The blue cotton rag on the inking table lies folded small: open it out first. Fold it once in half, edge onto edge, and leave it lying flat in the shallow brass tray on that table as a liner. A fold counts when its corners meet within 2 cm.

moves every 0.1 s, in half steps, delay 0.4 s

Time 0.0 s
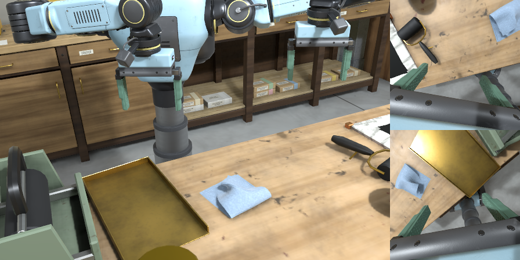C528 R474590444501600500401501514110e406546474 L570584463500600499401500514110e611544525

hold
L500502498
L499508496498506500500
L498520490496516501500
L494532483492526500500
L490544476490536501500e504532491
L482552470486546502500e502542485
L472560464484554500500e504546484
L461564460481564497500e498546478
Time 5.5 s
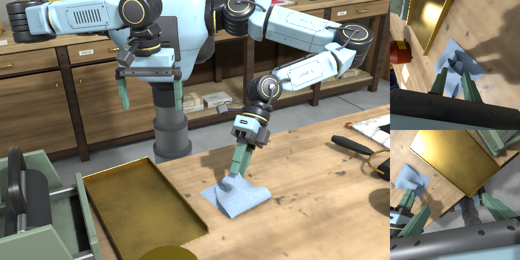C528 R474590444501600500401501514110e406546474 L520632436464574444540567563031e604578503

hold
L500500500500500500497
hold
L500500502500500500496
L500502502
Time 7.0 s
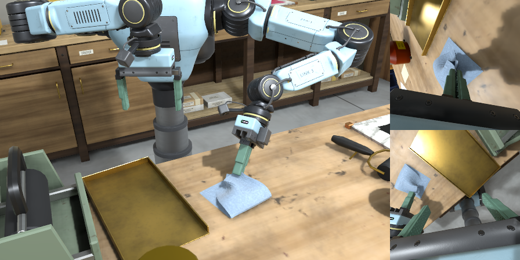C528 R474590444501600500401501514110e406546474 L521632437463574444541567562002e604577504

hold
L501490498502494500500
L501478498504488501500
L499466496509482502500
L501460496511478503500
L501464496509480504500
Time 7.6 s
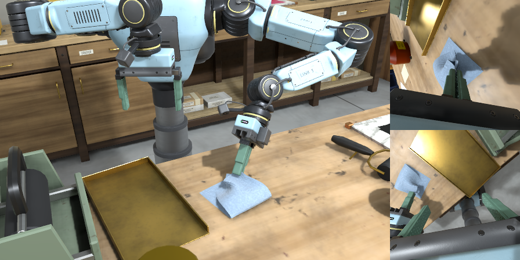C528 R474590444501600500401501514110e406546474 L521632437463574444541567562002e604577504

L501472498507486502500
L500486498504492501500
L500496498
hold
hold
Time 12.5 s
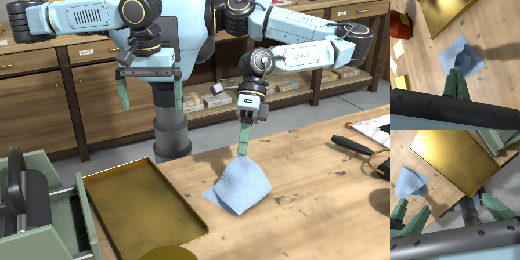C528 R474590444501600500401501514110e406546474 L524620439478581445516558580001e603576501

R504492507471480493500 L494442483517464504500e467490444
R504492509467476492490 L493434481520458505500e459488438
R505492511466476490500 L493430479522458507500
R507490511466476490490 L492428477522458505500
R507490511465476490500 L492428475522456505500e443468438
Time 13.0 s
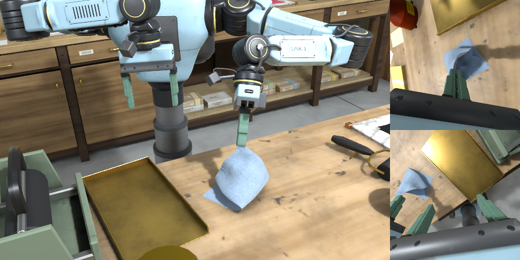C528 R475589446505599485400505504089e402544475 L523611436486586450498550587001e600575494

R505490511465476490493 L489428472522456505500e449448447
R505490513467476492500 L488428470522458505500e458428457
R507492513467476492493 L487424466520460505500e459414467
R507492511469478491500 L488422462518460506500e456414474
R507490511469478491494 L488422460518460506500e451414479
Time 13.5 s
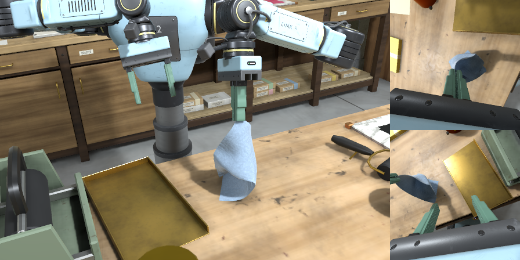C528 R476586449520587456403511478063e392543477 L521591430498594466460530586001e586570477

R507490511469478491500 L486426460518462506500e447414485
R507490513469478491495 L486428460518462506500e439416489
R505492511473482492500 L489436464516466504500e441424494
R504494507478486495500 L491448471514472505500e446438499
R503496505483488496500 L494460477509478504500e455454501
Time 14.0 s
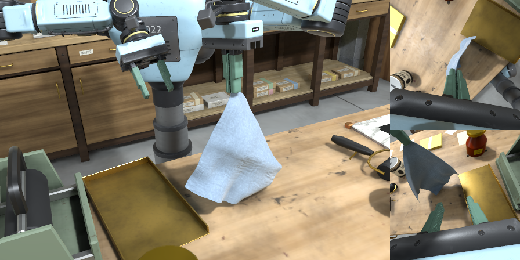C528 R478583452538568438411507454049e384545480 L517570420502599485428512569001e574548468

R503498505489490497500 L496472484507486502500e465468501
L498484492502492501500e482482501
R500498500498500499497
R500498500500500500497
R500500500500500500500
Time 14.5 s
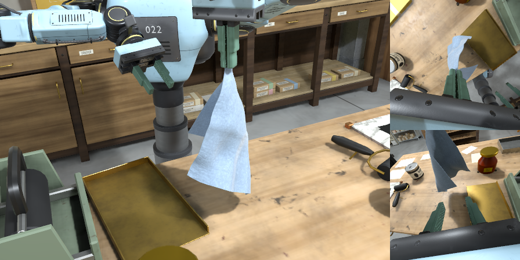C528 R479582454551551431420500440044e378550482 L514556412500600499412500548001e558529467

hold
hold
hold
hold
hold
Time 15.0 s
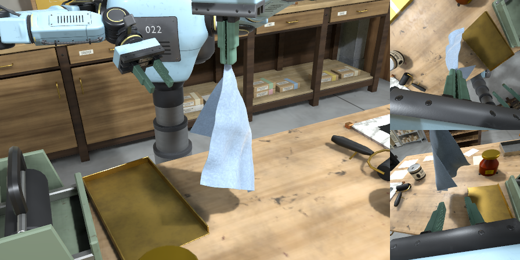C528 R480581454552550431420500440041e377551482 L514554412500600500411500546001e556527467

hold
hold
hold
hold
hold
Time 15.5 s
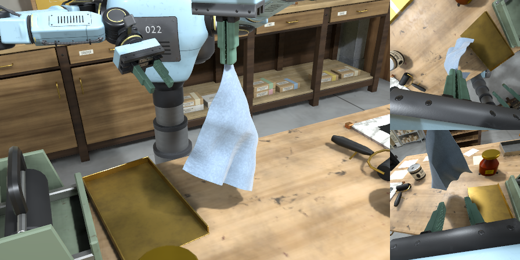C528 R480581454552550431420500440041e377551482 L514554412500600500411500546001e556527467

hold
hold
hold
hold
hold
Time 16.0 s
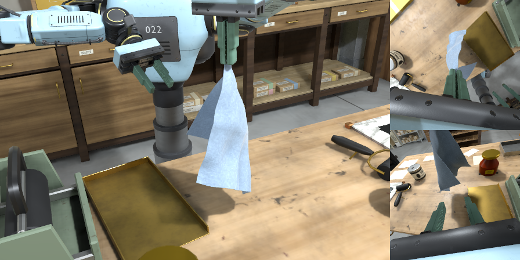C528 R480581454552550431420500440041e377551482 L514554412500600500411500546001e556527467

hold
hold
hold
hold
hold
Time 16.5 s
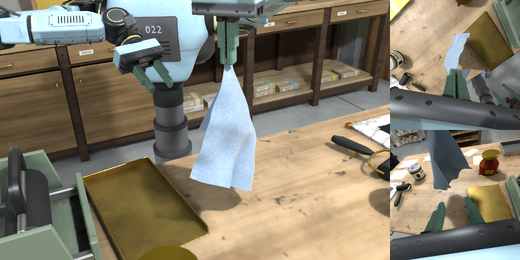C528 R480581454552550431420500440041e377551482 L514554412500600500411500546001e556527467

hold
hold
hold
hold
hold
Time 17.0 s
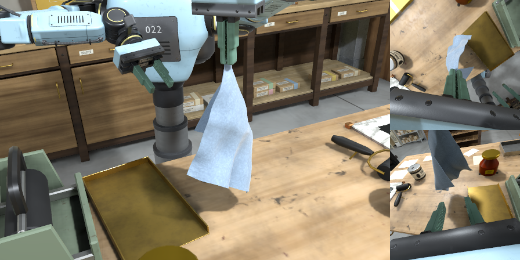C528 R480581454552550431420500440041e377551482 L514554412500600500411500546001e556527467

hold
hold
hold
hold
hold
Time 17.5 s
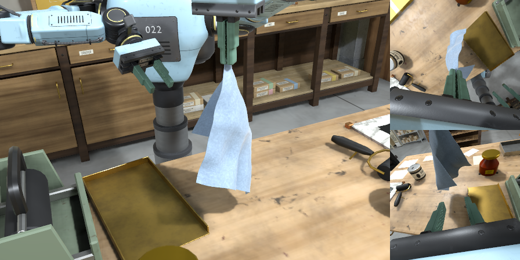C528 R480581454552550431420500440041e377551482 L514554412500600500411500546001e556527467

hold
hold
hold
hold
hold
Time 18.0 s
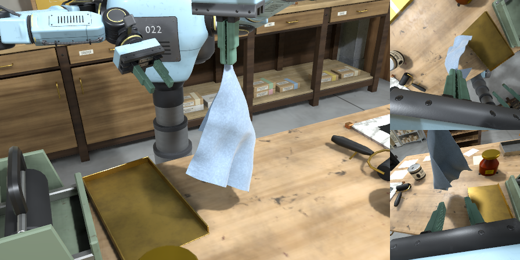C528 R480581454552550431420500440041e377551482 L514554412500600500411500546001e556527467

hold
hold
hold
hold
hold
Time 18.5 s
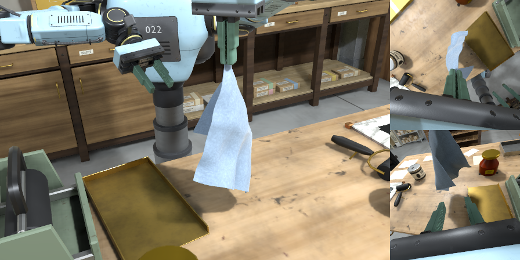C528 R480581454552550431420500440041e377551482 L514554412500600500411500546001e556527467

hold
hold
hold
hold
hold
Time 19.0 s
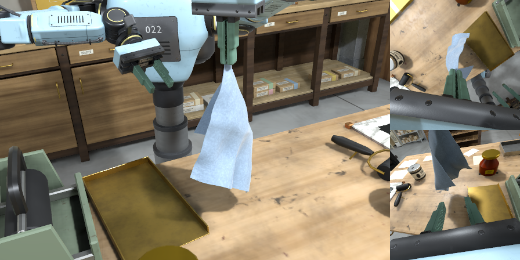C528 R480581454552550431420500440041e377551482 L514554412500600500411500546001e556527467

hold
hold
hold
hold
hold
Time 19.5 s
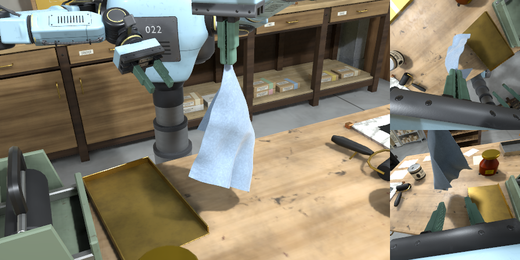C528 R480581454552550431420500440041e377551482 L514554412500600500411500546001e556527467

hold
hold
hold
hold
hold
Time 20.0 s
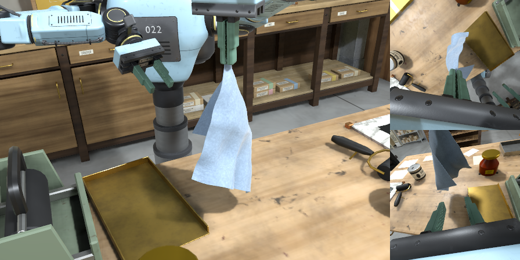C528 R480581454552550431420500440041e377551482 L514554412500600500411500546001e556527467

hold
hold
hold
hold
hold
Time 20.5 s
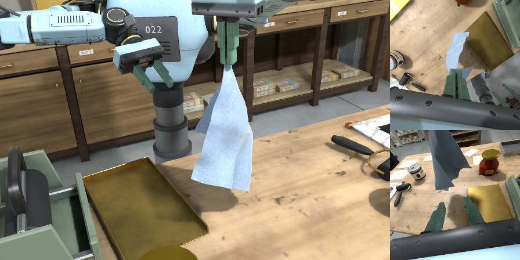C528 R480581454552550431420500440041e377551482 L514554412500600500411500546001e556527467

R505506488500494500500
R512514476500486500500
R520522466500478500500
R526528458500470500500 L500500498
R527530454500468500500
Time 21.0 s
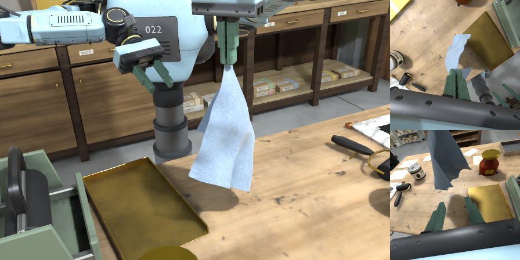C528 R480581454553550431421500439041e377551482 L514554412500600500411500546001e556527467

R527530452502468500500
R529530453502468500500
R528528456500470500500
R522522464498474500500
R514514474500482500500
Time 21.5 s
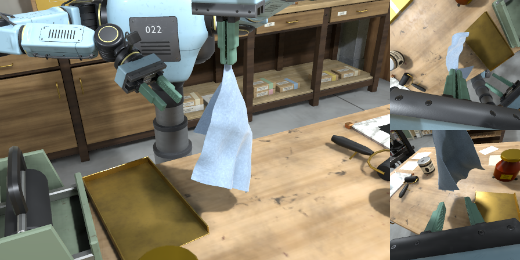C528 R486588443568550446438500422041e375554483 L514554412500600500411500546001e556527467

R507506486500492500500
hold
R500500500
hold
hold
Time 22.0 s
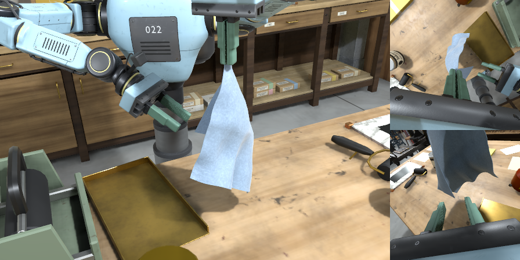C528 R492594433578551463457500410041e382546480 L514554412500600500411500546001e556527467

R514508498
R528516497500498498500
R536520497
R534518495500500500496
R526516496
R518510497500500500496
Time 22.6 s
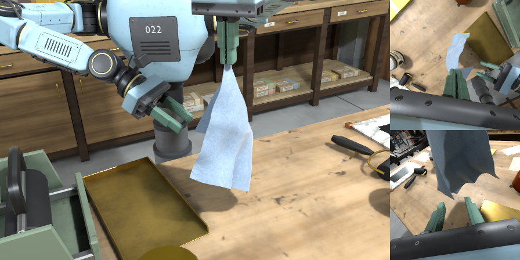C528 R494596433578550463457500409041e384546480 L514554412500600500411500546001e556527467

R508504500
R502502500498500500497
R500500500
R500500500500500500496
hold
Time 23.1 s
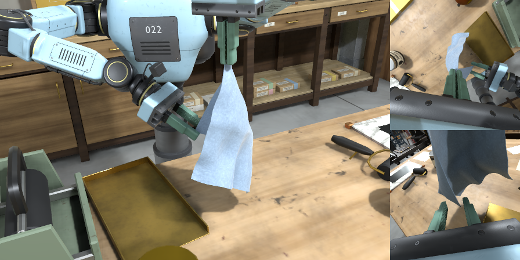C528 R501600432579550464458500409033e390552476 L514554412500600500411500546001e556527467

R500500500500500500496
hold
R500500500500500500496
hold
R500500500500500500496
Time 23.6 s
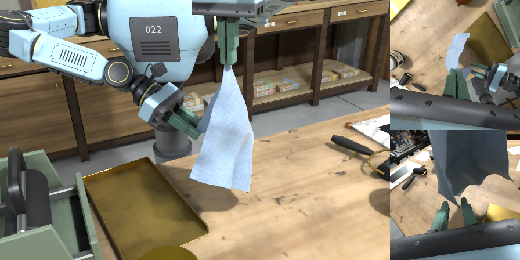C528 R501600432578550464458500409022e391552476 L514554412500600500411500546001e556527467

hold
R500500500500500500496
hold
R500500500500500500497
hold
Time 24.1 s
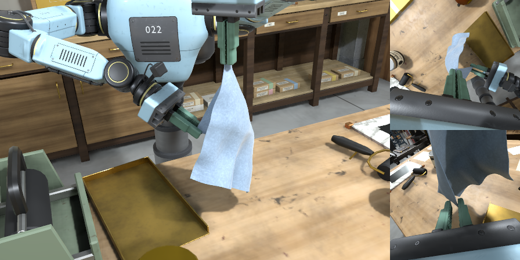C528 R501600432578550464458500409014e391552476 L514554412500600500411500546001e556527467

R500500500500500500497
hold
hold
hold
hold
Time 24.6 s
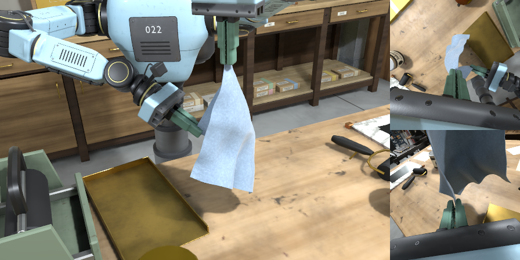C528 R501600432578550464458500409002e391552476 L514554412500600500411500546001e556527467

R500500500500500500506
hold
hold
hold
hold
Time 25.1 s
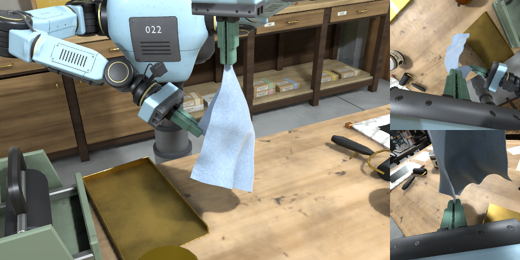C528 R501600432578550464458500409002e391553476 L514554412500600500411500546001e556527467

R498498500 L498502500
R489494505503504503500 L494504500502494501500
R478488510509510510500 L485508498506486500500e481494497
R465480517512514515500 L474512496509480502500e472490495
R454472522516518521500 L468514496509472504500e469498491
R441464527520524528500 L459518494514464505500e457508486
R434460533523528533500 L453524493516458504500
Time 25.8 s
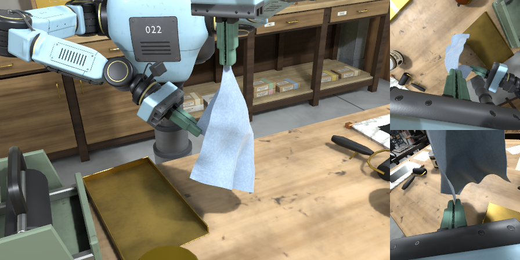C528 R500599432577551463457500410002e390552477 L514555412499600500411499545001e556527467

R428458535525530533500 L449526492516456504500
R426458535527530532500 L449526492516456504500
R426456535527532534500 L449524492516456506500
R428456533525530535500 L450524492516456506500
R431460530525530535500 L452524492516456504500
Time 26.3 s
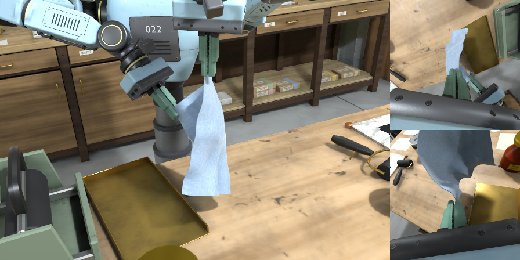C528 R487591439556572460440503420002e387533482 L504559410495599511402493517001e545528464

R428464527525530535500e517456525 L452524490516456506500
R430474516520526530500e511466520 L449526484511464510500
R429486506515520525500e500480515 L441528480503472514500
R425502490505512521500 L431532474495484520500
R424516476498504515500 L428534467486494526500
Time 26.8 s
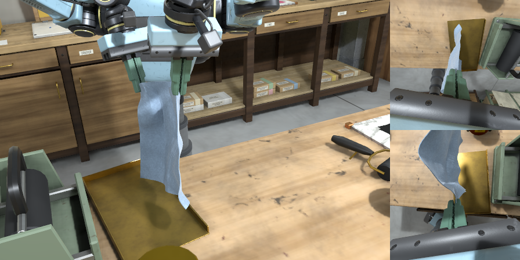C528 R467580449520593469419497441002e387517490 L490566408483596522404489473001e531534460

R433522472495500512500 L436532467484498527500
R446522473496500509500 L447526472485498522500
R462518479496500507500 L462518479488500518500
R473512484 L473512484493500512500
R485506491499500502500 L485506491496500507500
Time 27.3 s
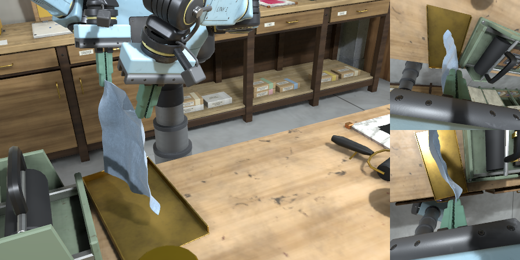C528 R447578449495597477413484453002e384513495 L473574402463591518415475454001e523541459

R495502497
L502498500
hold
hold
R500500500
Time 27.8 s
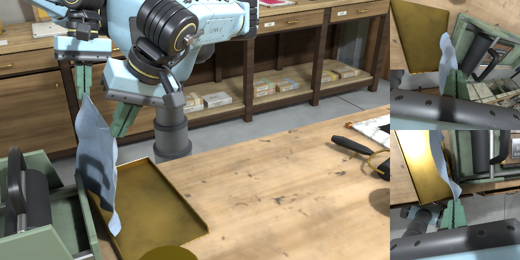C528 R437582443490596475414478453002e380516495 L463579397450586510420459456001e522545458

L500500500
R500500500
hold
hold
hold
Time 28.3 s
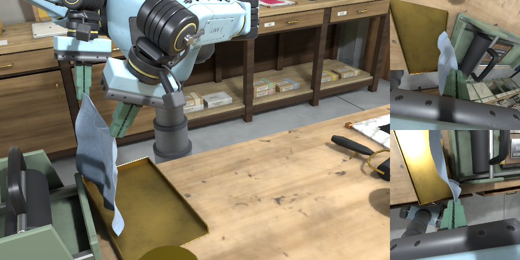C528 R437582443489596474414478453002e380516495 L463579397450586510420459456001e522545458

hold
hold
hold
hold
hold
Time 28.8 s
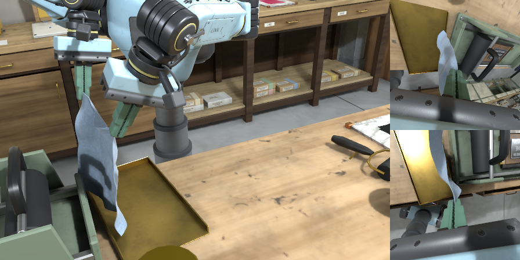C528 R437582443489596474414478453002e380516495 L463579397450586510420459456001e522545458

hold
hold
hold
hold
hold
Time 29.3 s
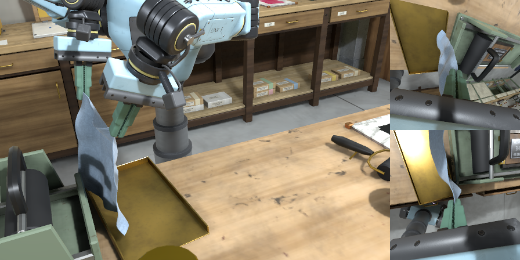C528 R437582443489596474414478453002e380516495 L463579397450586510420459456001e522545458

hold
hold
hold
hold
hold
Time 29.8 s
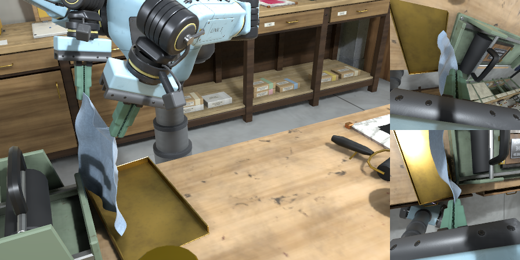C528 R437582443489596474414478453002e380516495 L463579397450586510420459456001e522545458

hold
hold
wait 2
R502500501 L502502500
R509506504498500500500 L507506502503500495500
R517512508499500502500 L514512507506500490500
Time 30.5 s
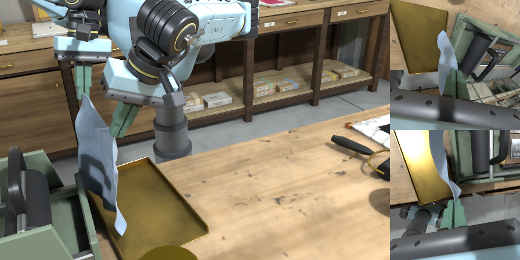C528 R437582443489596474414478453002e380516495 L463579397450586510420459456001e522545458

R522526513e523496492 L521522511507500486500
R529538515 L526538512510498483500
R534552518500500498500 L531554515512500482500
R536564520501500496500 L534562518513502484500
R543564522503500495500 L543564522509502487500e559518495
R550558524 L550560526504502493500
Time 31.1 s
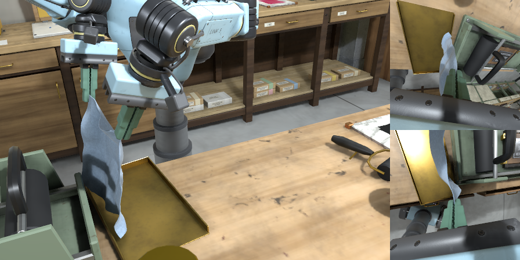C528 R440585445488596474415477454002e383516494 L466582398456589513418466455001e522546458

R553556528501500498500 L555558529503500497500
R551556528501500496500 L553554530
R551556528e550518479 L551552530501500498500
R553554530 L553554530
R553554528 L553554528
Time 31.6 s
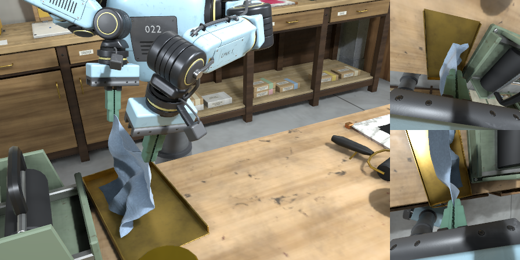C528 R451601451491596475414479453002e391520487 L477598404468592521414480453001e533551456

R550556526 L553556528e559520514
R548560525499500504500 L546560527499500504500e560522518
R543560524496500507500 L543560524496500509500e557524523
R536554520494500508500 L538554519496500507500
R529544515495500505500 L529544515497500505500
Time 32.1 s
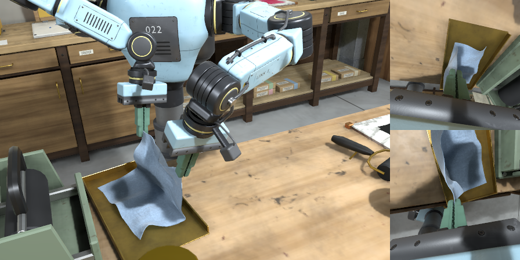C528 R466616459492597475414481453002e405527480 L491613412469593521414482453001e554558459

R519532510497500503500 L518534512499500504500
R514524507499500502500e519526493 L515524509
R507512504 L507512504
L502504500
hold
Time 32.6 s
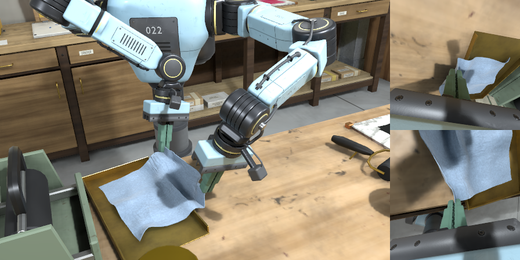C528 R477631464487595473415475454002e423535477 L502628417464591519415476453001e568564464

R500500500
hold
L500500500498500500500
R505498503 L507498504
R517496508 L519496510
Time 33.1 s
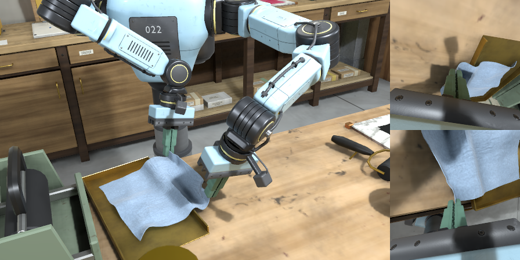C528 R479634466486595472415474454002e426539476 L504631419463591519415475453001e570565465

R524494512500498502500e516508500 L524494512
R527492516e509522496 L526494512500502502500
R510490508502500500500e490516494 L510490506500502500500
R488482493503500495500 L488482495501500496500
R466472482504500493500 L466470482504500493500
R452462475506500490500 L452462473506500490500
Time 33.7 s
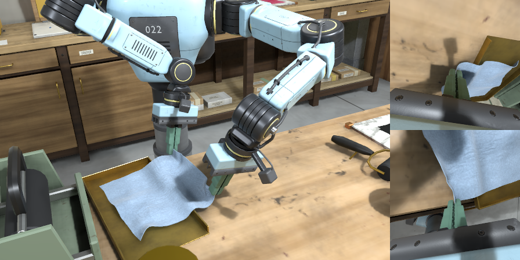C528 R482634467486595472415474454002e428540476 L507631420463591518415474453001e573565467

R445458469506500490500 L443458469505500488500
R440462468508500490500 L440462468505500488500
R438476466507500488500 L438474466507500488500
R435490465509502485500 L435488465507498486500
R438502468509502485500 L438500466505498486500
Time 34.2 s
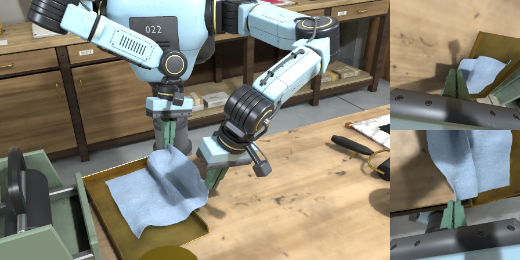C528 R477627465491596475414480453002e417538475 L503624418467592521414479454001e567562464

R447506472505500488500 L447506472503500487500
R461506477504500491500 L462506479502500491500
R473504484504500493500 L473506484500498494500
R483502490 L485504489
L493502496500500498500
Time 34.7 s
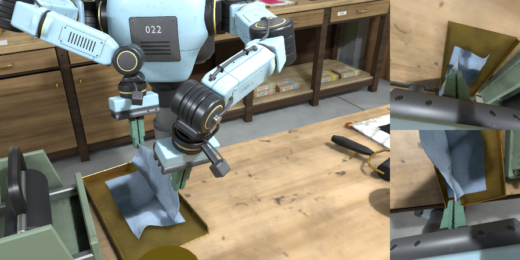C528 R460622456503598482412494452002e392538479 L486619408478594526412492452001e539560456

hold
L502500500
hold
hold
hold
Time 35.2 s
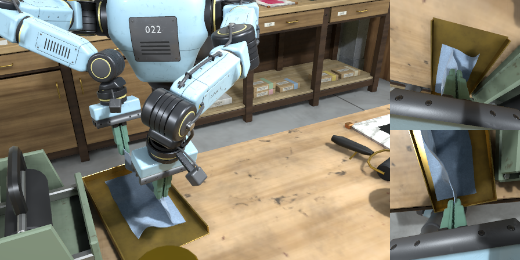C528 R453623452508599485412500452002e383541481 L479620405483595527412498452001e522562457

hold
hold
R496510499502500493500 L493508498499500502500
R491520496507500488500 L488518495497500505500
R486532493508500483500 L481530490494500508500
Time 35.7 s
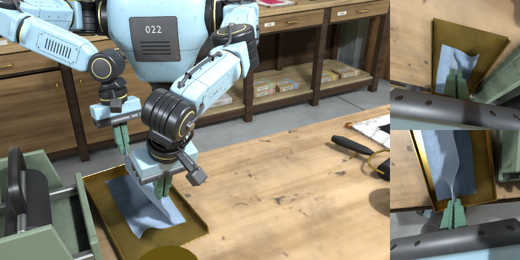C528 R453623452508599485412500452002e383541481 L479620405483595527412498452001e522562457

R483540492508500482500 L478536487492498508500
R484538494507500486500 L481532488494498508500
R486530493506500492500 L485522491495500505512
R490524494503500495500 L493512498497500503500
R493518496 L498504499498500500523
